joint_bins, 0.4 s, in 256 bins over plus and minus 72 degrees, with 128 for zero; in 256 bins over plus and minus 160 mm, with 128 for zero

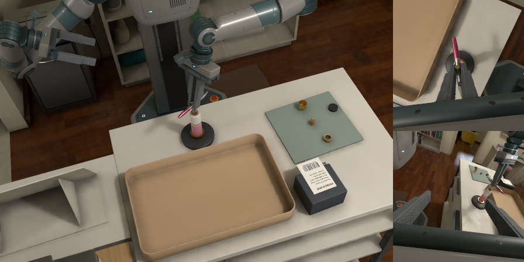R joints 7 55 37 132 -49 92 -41, 347 -301 1155, 13 89 -44, 97 -4 22, 128. L joints 101 23 -90 104 -87 77 26, 595 -15 1062, 15 -23 -96, -83 -56 0, 12. Torso joints 705. Base. Camera 1557 -156 2189, -60 9 -80, 24 97 -8

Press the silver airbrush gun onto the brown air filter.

128 128 128 128 128 128 128 255 127 128 127 128 126 127 128 0 128 128 128 128
